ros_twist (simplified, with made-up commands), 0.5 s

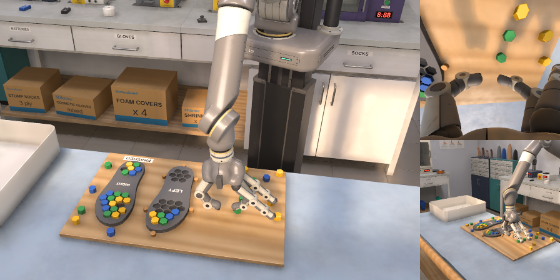R 622 138 56, -3 10 -99, -35 93 10, 28, tips 0 -27 158, 30 125 157, 0 24 160, -30 124 157. Base. Camera 1385 535 862, -71 -42 -56, -52 86 1

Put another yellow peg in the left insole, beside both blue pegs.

twist: {linear: {x: -0.105, y: 0.182, z: 0.000}, angular: {x: 0.00, y: 0.00, z: -0.02}}
gripper: {position: 0.028}
thumb: {thumb_x: 0.000, thumb_y: 0.000, thumb_z: 0.000}
index: {index_x: 0.000, index_y: 0.000, index_z: 0.000}
middle: {middle_x: 0.000, middle_y: 0.000, middle_z: 0.000}
ring: {ring_x: 0.000, ring_y: 0.000, ring_z: 0.000}
cmd_vel: {linear: {x: 0.000, y: 0.000}, angular: {z: 0.000}}
